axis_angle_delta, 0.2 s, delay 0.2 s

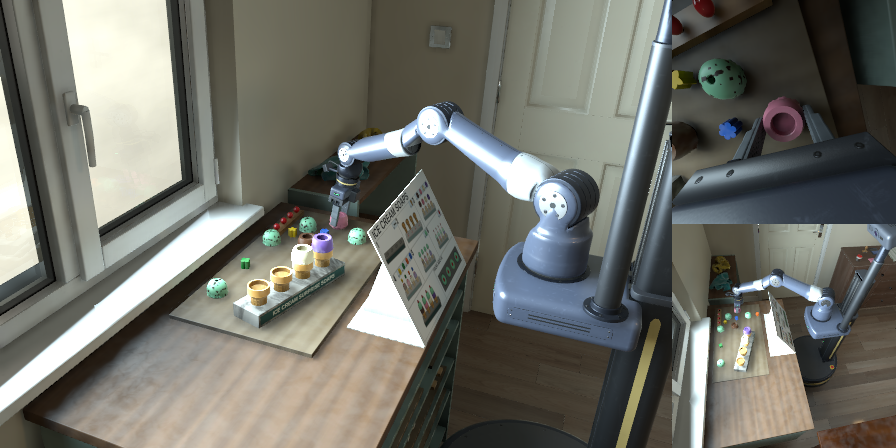R 704 -251 43, 18 -2 -98, -9 -100 0, 55. Base. Camera 34 1418 900, 34 -83 -44, -92 -39 2

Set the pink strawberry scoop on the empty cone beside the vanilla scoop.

position: -0.1 2.0 4.3; rotation: 0.04 0.06 1.00 1.8; gripper: 5.1
base: 0.0 0.0 0.0
